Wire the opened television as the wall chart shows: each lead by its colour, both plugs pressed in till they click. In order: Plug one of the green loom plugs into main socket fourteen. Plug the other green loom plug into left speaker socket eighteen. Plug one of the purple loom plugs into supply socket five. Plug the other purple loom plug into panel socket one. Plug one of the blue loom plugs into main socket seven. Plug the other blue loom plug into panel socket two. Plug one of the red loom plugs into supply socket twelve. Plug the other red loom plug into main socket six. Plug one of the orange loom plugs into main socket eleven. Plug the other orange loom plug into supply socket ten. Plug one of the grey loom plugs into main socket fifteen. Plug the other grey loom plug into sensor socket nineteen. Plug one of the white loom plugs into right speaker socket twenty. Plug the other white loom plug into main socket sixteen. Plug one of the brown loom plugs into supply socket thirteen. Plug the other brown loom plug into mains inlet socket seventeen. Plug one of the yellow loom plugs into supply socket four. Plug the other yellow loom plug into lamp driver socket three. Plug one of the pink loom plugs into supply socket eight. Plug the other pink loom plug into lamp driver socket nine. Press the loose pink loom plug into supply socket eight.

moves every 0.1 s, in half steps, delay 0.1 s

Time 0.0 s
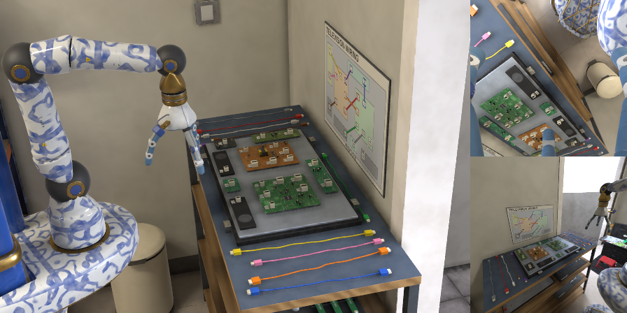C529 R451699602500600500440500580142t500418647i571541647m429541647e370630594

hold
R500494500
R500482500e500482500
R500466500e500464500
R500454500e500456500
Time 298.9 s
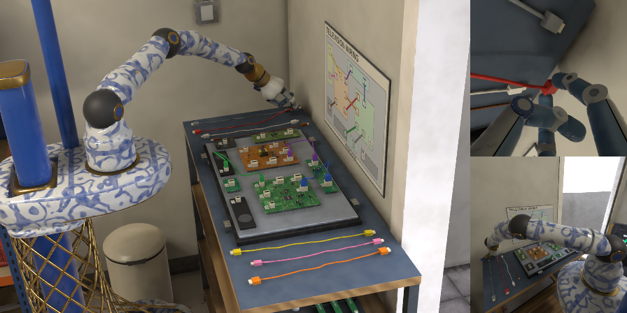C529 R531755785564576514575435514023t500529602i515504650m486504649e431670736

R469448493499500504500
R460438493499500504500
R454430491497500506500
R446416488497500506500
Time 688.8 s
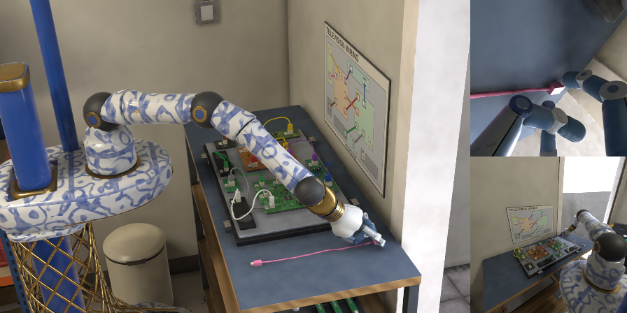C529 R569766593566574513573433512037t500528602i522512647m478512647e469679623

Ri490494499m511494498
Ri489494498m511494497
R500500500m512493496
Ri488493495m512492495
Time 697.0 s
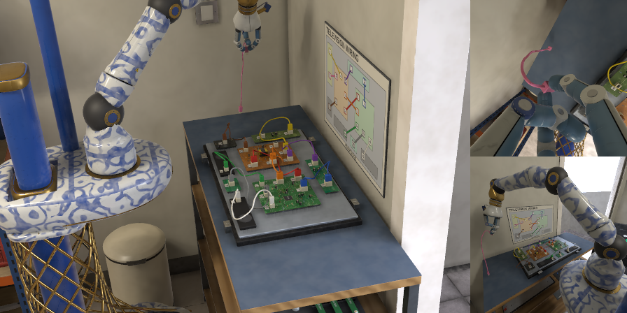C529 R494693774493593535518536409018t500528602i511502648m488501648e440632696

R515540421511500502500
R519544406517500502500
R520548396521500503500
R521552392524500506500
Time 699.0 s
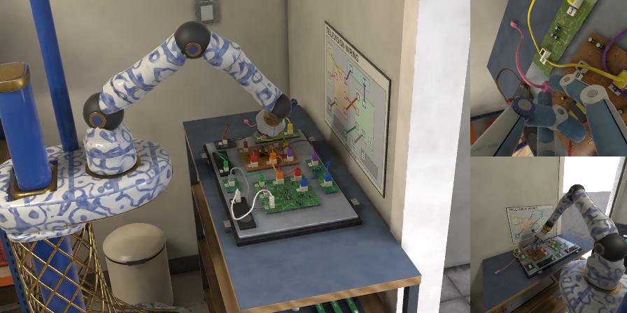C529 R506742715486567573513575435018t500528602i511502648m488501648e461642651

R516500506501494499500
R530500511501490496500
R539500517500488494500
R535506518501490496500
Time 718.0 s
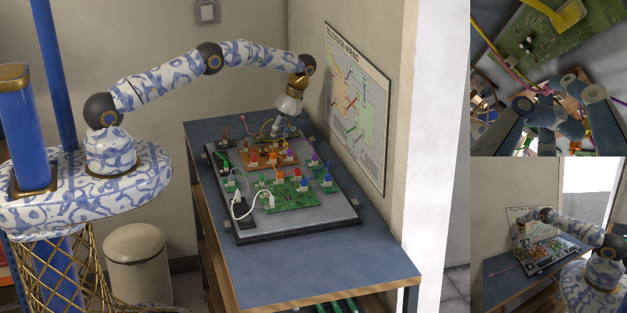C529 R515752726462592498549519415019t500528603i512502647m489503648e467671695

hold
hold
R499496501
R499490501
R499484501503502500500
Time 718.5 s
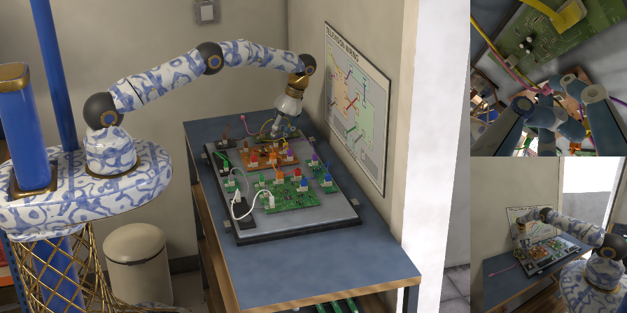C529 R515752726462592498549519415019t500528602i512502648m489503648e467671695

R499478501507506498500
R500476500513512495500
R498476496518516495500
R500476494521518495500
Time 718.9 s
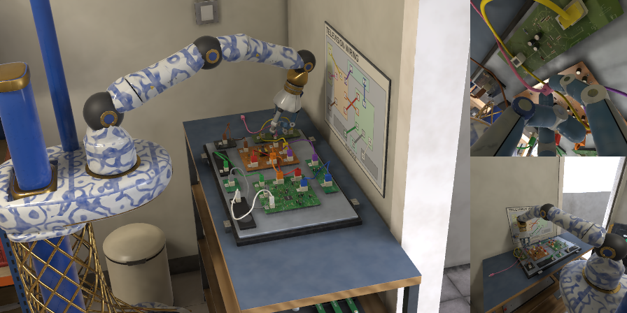C529 R515748726464593505546522414019t500528602i512502648m489503648e466665693

R500480494520516493500
R501486496514512497500
R500490497510508498500
hold
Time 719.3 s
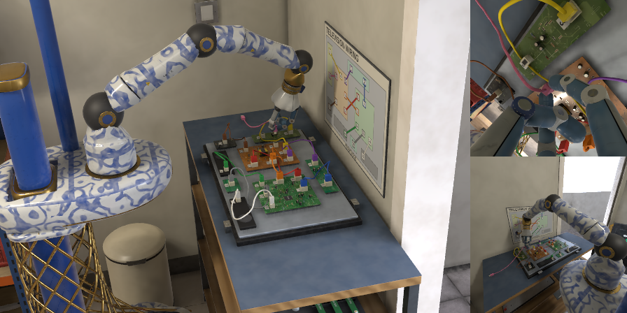C529 R515744726469593521536532413019t500528602i512502648m489503648e464654687

hold
hold
R497498494504504498500
R491498486508510497500
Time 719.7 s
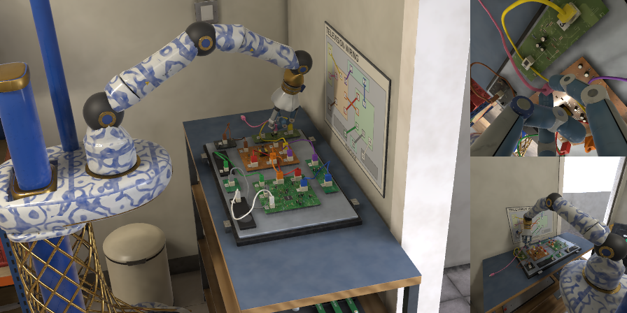C529 R515743726469592524535534413019t500528602i512502648m489503648e464653686

R479496475515518492500
R470494467522524491500
R466492460525526490500
R467494462525524490500
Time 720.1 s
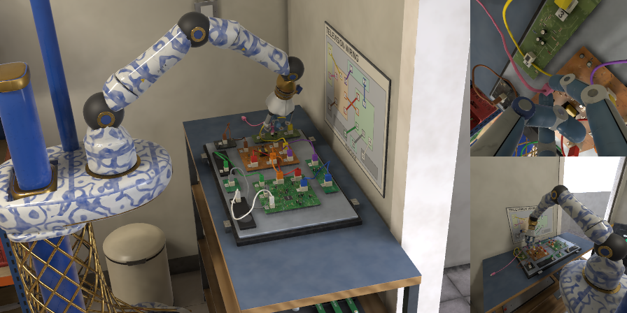C529 R511743721478590537526542413019t500528602i512502648m489503648e459642678

R476496473520518493500
R486498482511510497500
R494500492506504500500
hold
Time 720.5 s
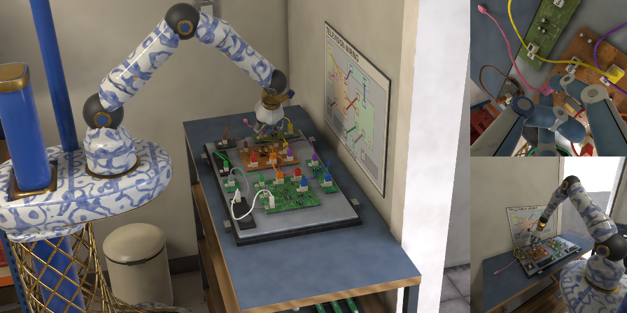C529 R506742715489585552517553417019t500528602i512502648m489503648e454634667

R500498500500500500500
hold
R503500500
R510502501
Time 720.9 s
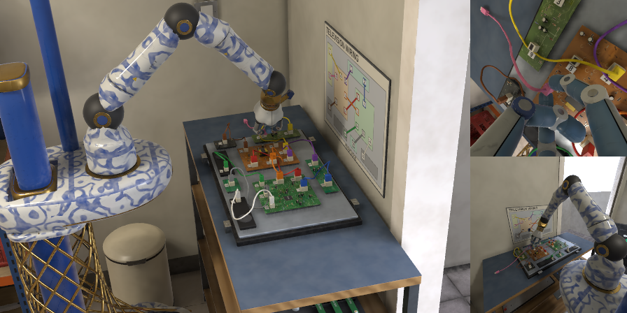C529 R506741715490584553516554417019t500528602i512502648m489503648e454634667

R520502505501500501500
R534502510501502501500
R543504512501502501500
R540514512501502501500
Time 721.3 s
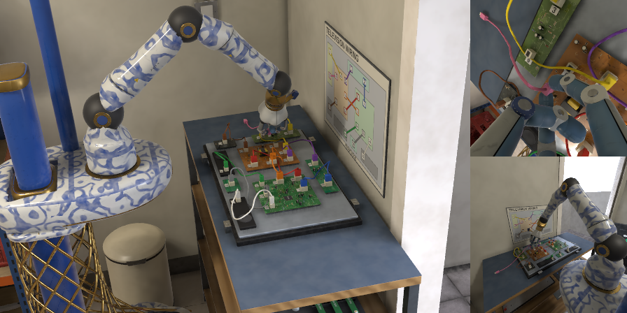C529 R510742716489584553515554418019t500528602i512502648m489503648e457637667

R531520507501502501500
R517524502
R504524501
R499516501
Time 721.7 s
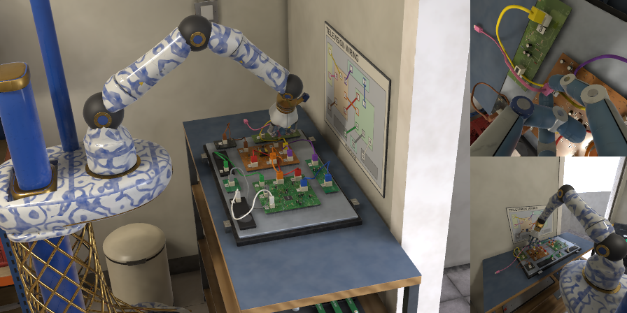C529 R517746718488583554514555418019t500528602i512502648m489503648e462644669

R497510500
hold
R500502500
hold
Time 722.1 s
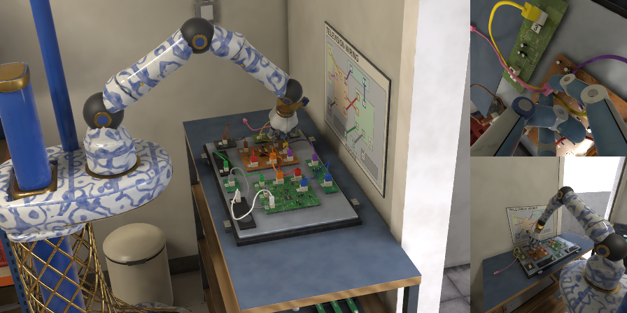C529 R517749718489583554514555418019t500528602i512502648m489503648e463645669

hold
R496500499
R493500499
R491500498
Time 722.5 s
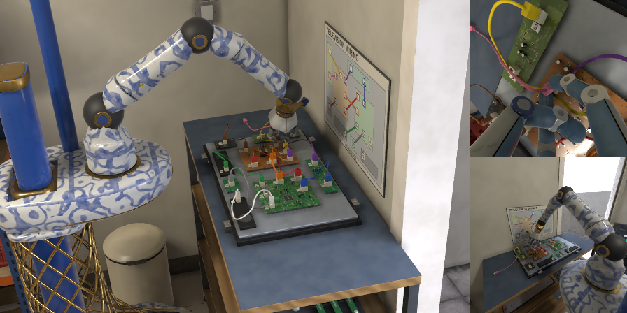C529 R516749718489583554514555418019t500528602i512502648m489503648e463644668

R491500498
R490500499
R490500499
R491502498
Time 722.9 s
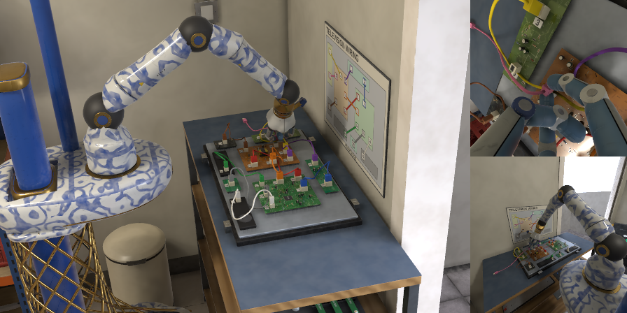C529 R514749718489583554514555418018t500528602i511500647m489504648e462644668

R496502499
R497504500
hold
R500506500
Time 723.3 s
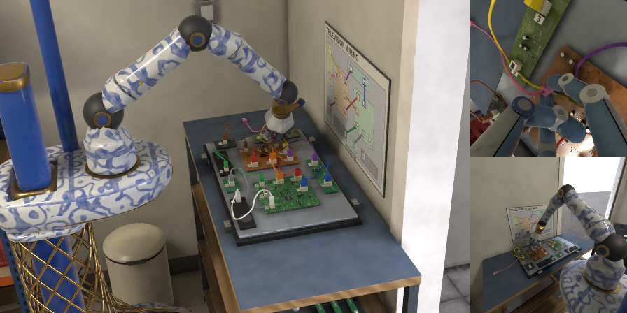C529 R514749718489583554514555418018t500528602i511500647m488504648e462643668

R500506500
hold
hold
R499502501494500500500
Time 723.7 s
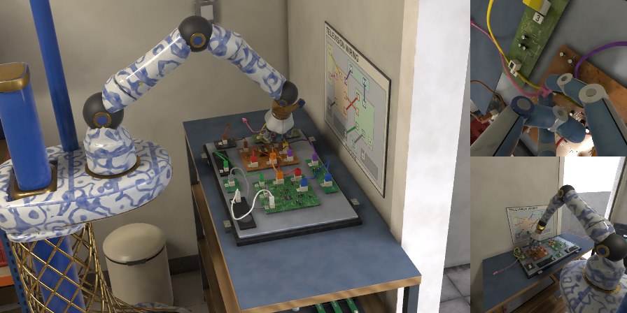C529 R514750718489583554514555418018t500528602i511499646m488503648e462643668

R500502503489500498500
R502502504483500495500
R500502503477500495500
R502502504473500494500
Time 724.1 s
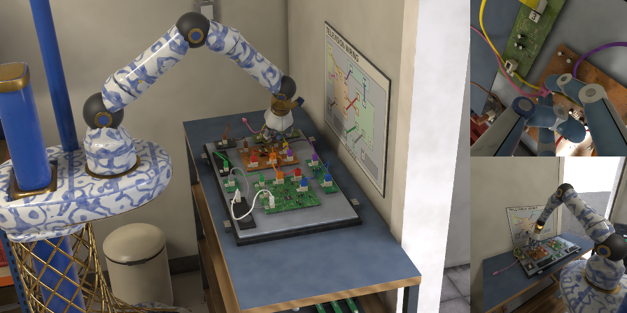C529 R514750718491588546515547413018t500528602i510498646m488502648e460642672

R502502504470500494500
R502504504469500493500
R503504506469498493500
R502504504469498493500
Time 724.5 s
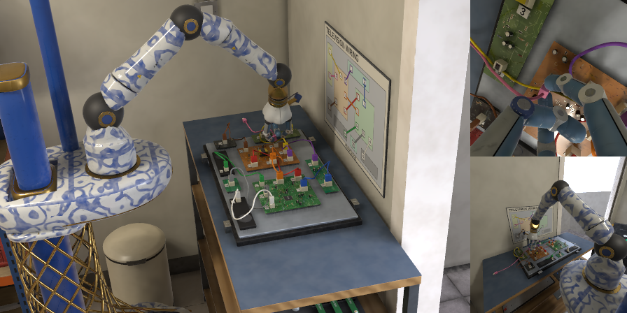C529 R514750718495596526517527405018t500528602i510498646m488503648e456640682

R500504506470500491500
R500502506471500493500
R500502506476500494500
R500502503480500495500
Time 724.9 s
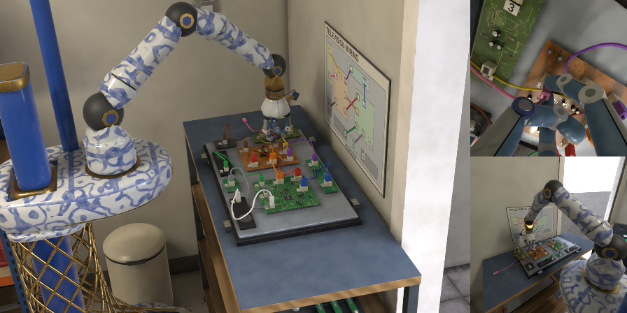C529 R514751718500600506519506402017t500528602i510498646m489504648e451641694

R501502501487500496500
R500502500499500499500
R500502497504500501500
R501502499504500501500
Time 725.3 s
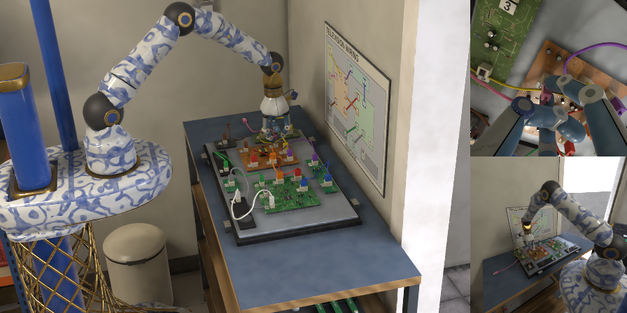C529 R514751719501600500519500402018t500528602i510498646m488504649e449642698

hold
hold
hold
R501500499500508503500
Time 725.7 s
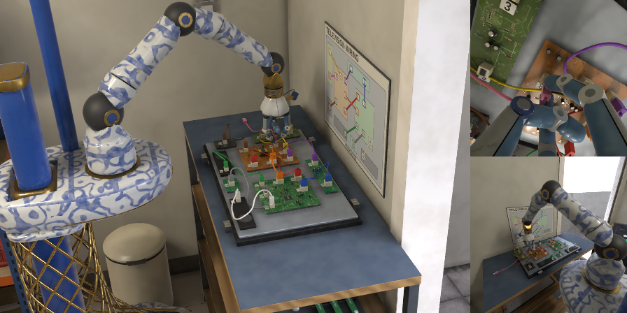C529 R514751718501600501519501402018t500528602i510498646m488504649e450642697

R501498499500516506500
R501496499499518507500
R500496500499516507500
R500496500499510504500
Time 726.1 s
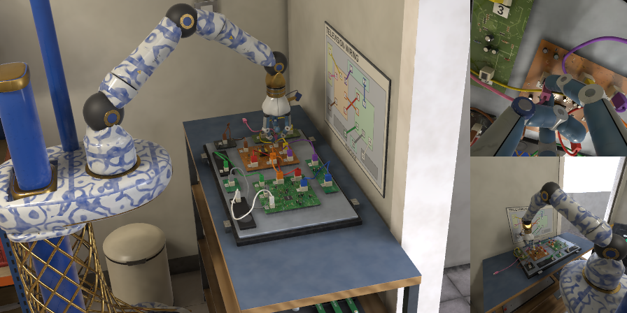C529 R514750718496600501507501400018t500528602i510498646m488504649e451643698

hold
hold
hold
R500500500504506504500
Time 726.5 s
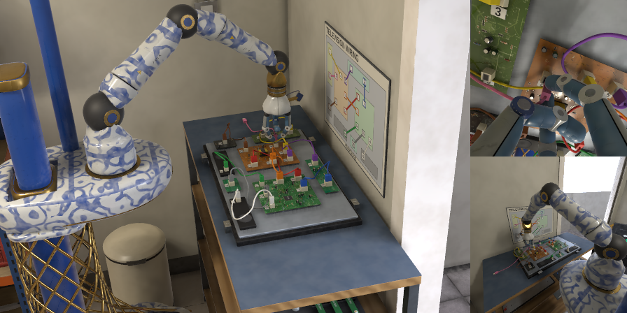C529 R514750718495600501505501400018t500528602i510498646m488505649e451644698

R500500500507512507500
R501502499510512507500
R501502499510512507500
R500500500506508505500
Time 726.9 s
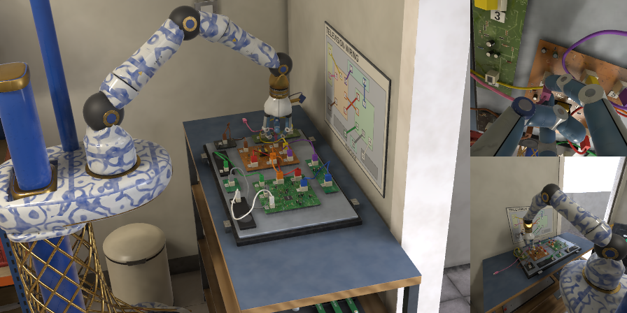C529 R514750718491599508496508400018t500528602i510498646m488505649e453645695

hold
hold
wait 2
R499502499
R499504499
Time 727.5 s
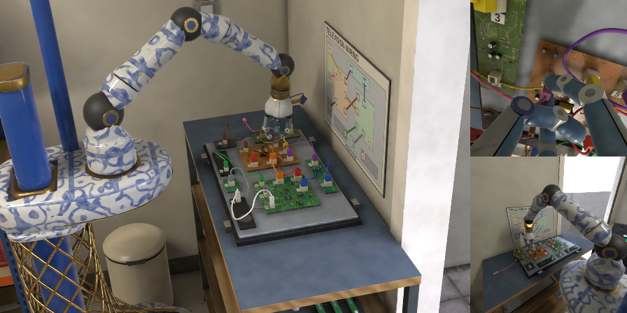C529 R514750718490599509495508400018t500528602i510498646m488505649e454645695

R500504500
R500506500
R500506500
hold
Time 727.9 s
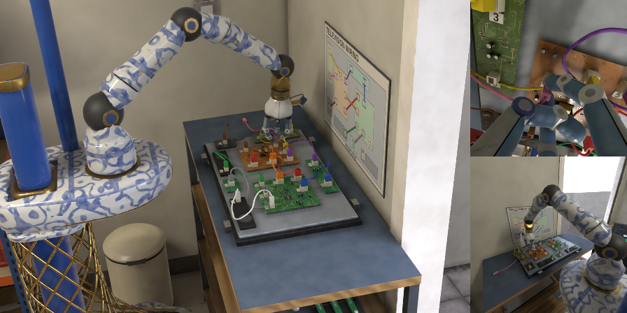C529 R514751718490599509495508400018t500528602i510498646m488505649e454645695

hold
Rt500491516
Rt500489519
Rt500490518
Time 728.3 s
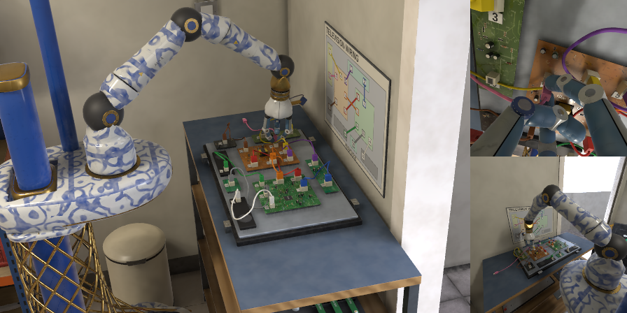C529 R514751718490599509495508400016t500525609i510498646m488505649e454645695

Rt500495509
Rt500498505
Rt500499504
hold
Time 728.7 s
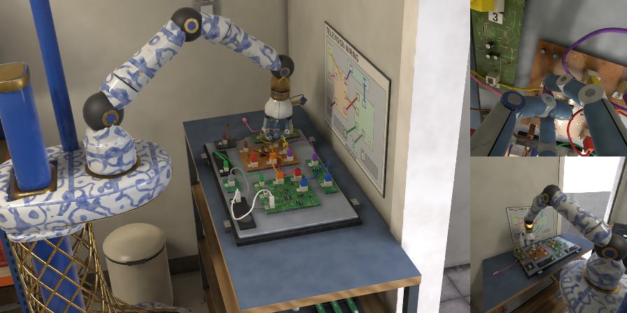C529 R514751718490599509495508400011t500517623i510498646m488504649e454645695

hold
hold
R497506500504500490500
R496508499505500480500
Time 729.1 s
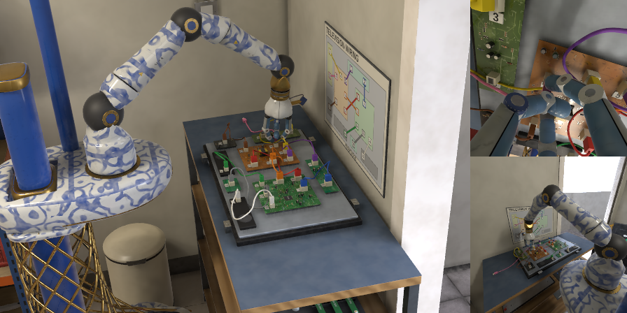C529 R514751718490599509495508400011t500517624i510498646m488504649e454645695

R496508499503502481500
R497510500501506487500
hold
R500510500500500497500
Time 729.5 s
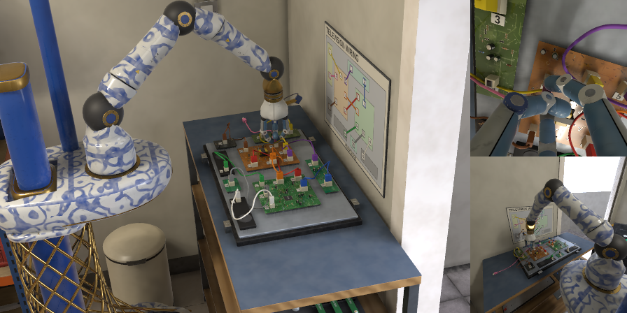C529 R513752718503599512493512401011t500517624i509498645m487505649e450639694

R501512501500494497500
R501512501500490497500
R501512501
R501514501500498503500
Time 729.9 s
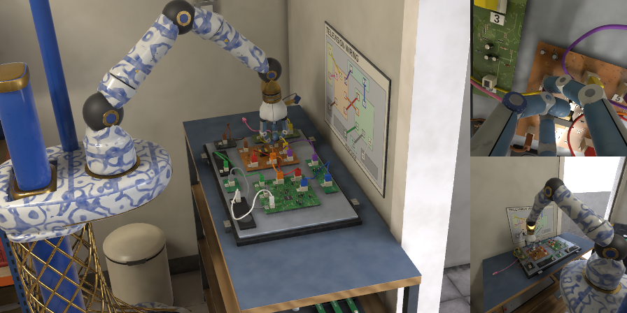C529 R513752718504599512497512401010t500517625i508497645m487504649e450639694

R501514501500504506500
R503516503499510507500t500499498
Rt500494502
R500518503499500501500t500489504
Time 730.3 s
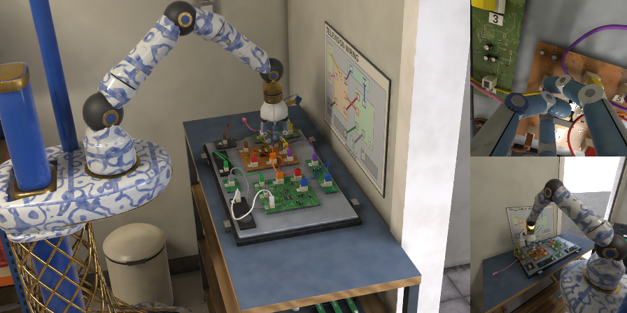C529 R514752718502599512494512401011t500518623i508498645m487505649e451640694

R499518501500496497500t500489504
R499520501500492494500t500489504
R499520501500496497500t500494501
R500520503500502503500
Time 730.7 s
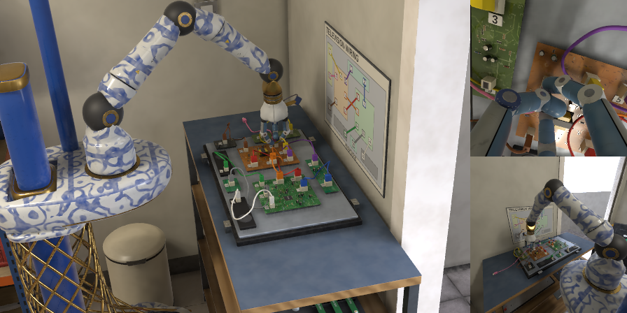C529 R514753718503599512497512401006t500511622i507497644m486504649e450640694

R500520503
Rt500498502
R500516503499500501500t500498501
R500512503
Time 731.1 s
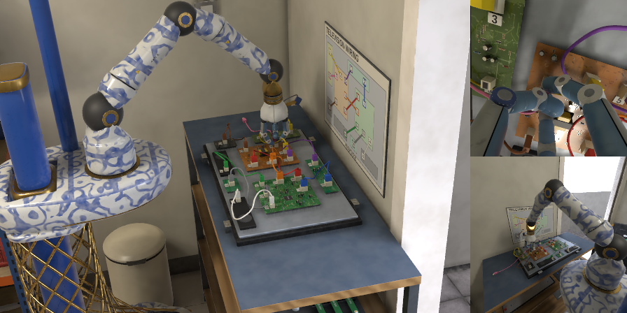C529 R514753718503599512496512401004t500508621i508496644m487504648e451640694

Rt500499501
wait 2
R500510503
R500508503
R499506501
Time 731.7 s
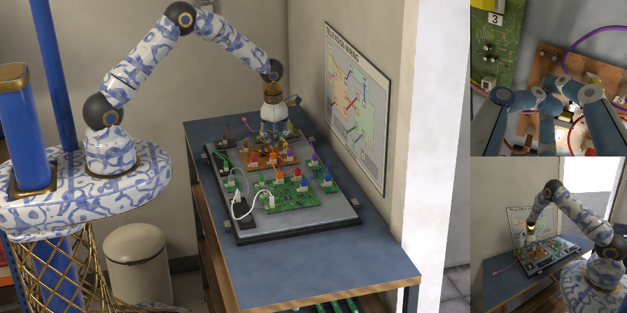C529 R514753718502599512496512401004t500507622i508497645m487504649e450640694

R500504500
hold
hold
Rt500512493
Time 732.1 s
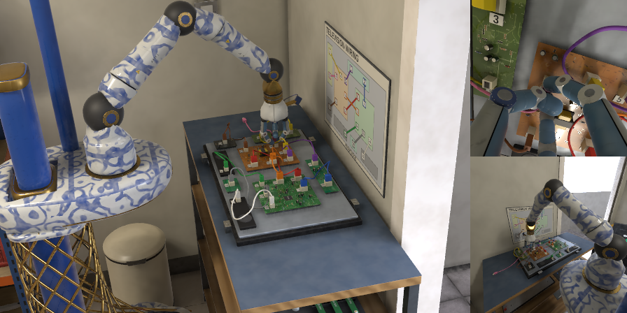C529 R514752718502599512496512401004t500507622i508497645m487505649e450640694

Rt500517482
Rt500516481
Rt500511484
hold
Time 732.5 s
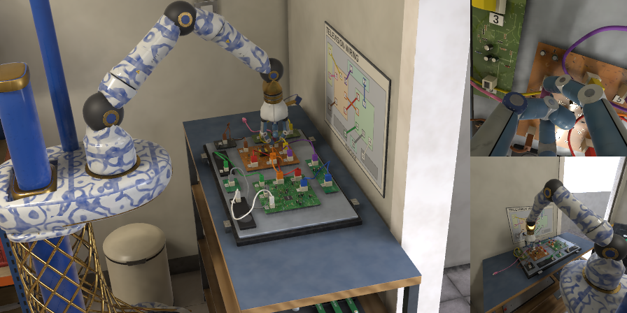C529 R514752718502599512496512401014t500522608i508497645m487505649e450640694

Rt500503496
hold
Rt500501500
hold
hold
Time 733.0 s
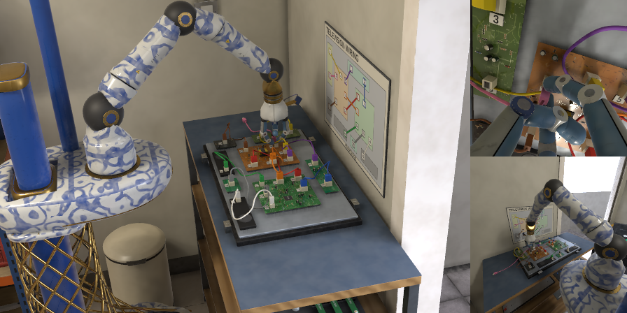C529 R514752718502599512496512401018t500528600i508497645m487505649e450640694

Rt500500502i508505500m490506500
Rt500500502m492505499
Ri508505500m492505499
Ri508505499m494503501
Rt500500499i509509501m498502500
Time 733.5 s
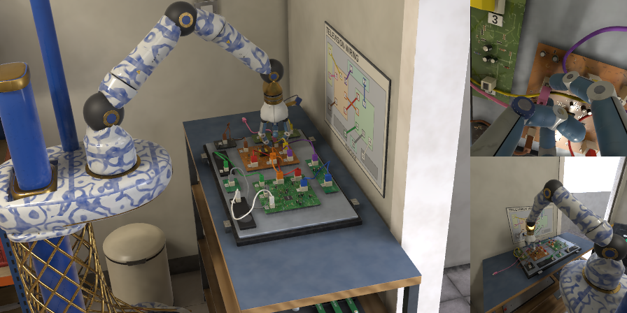C529 R514753718502599512496512401028t500528602i515502645m480509648e451640694

Rt500500498i507509502m500502499
Ri504507502
Ri501504502m500502499
Ri499502501
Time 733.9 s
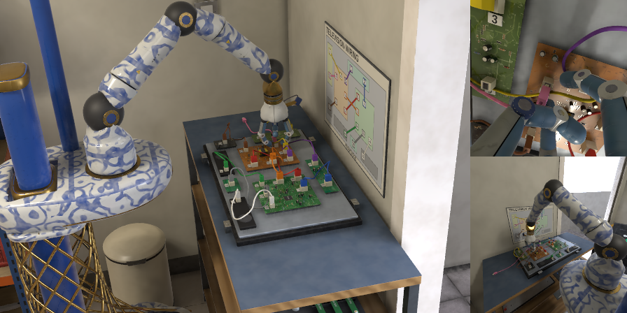C529 R514753718502599512496512401035t500528600i522511646m479511647e451640694

Rt500500501
Rt500500502
hold
R500498500
R500490500
R499484499
R491486498
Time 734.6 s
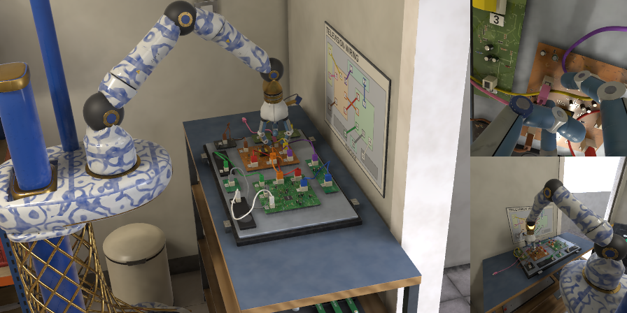C529 R514751718502599512496512401036t500528602i521512647m479512647e450639694

R486490498
R480494498
R479498497
R487496499
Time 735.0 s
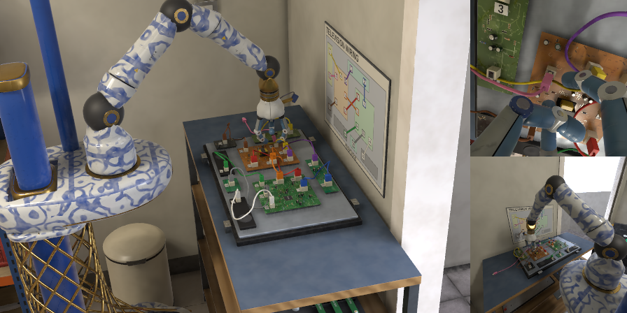C529 R510750717502599512496512401037t500528602i523513647m479512647e447636693

R497496500
R510494501
R518494501
R520496502
